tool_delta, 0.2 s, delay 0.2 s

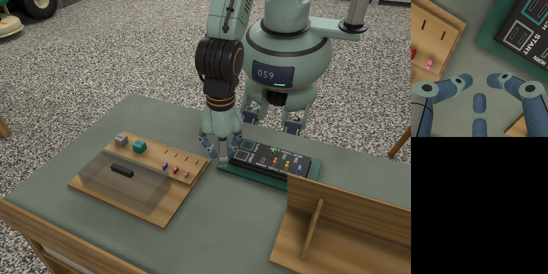R 20 511 530, 1 100 0, 89 -1 -45, 22, tips 0 -19 147, 17 10 147, -16 10 147. Base. Camera 1354, -2 65 76, 100 4 0

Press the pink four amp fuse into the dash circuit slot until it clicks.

R468433522501499501499t500500500i500499500m500500500 B500500500
